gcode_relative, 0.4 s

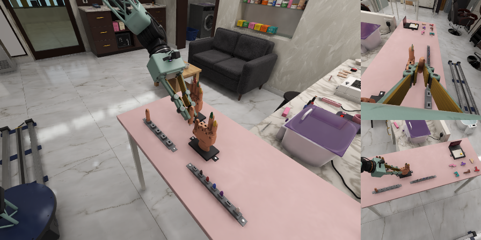R 917 -528 1003, -1 -76 -66, -100 0 1, 17. Camera 571 -895 1395, 49 58 -65, 79 -62 3

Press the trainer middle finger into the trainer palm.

G91 G1 X40.4 Y-35.2 Z27.7 A0.0 B0.0 C0.0 S9.1
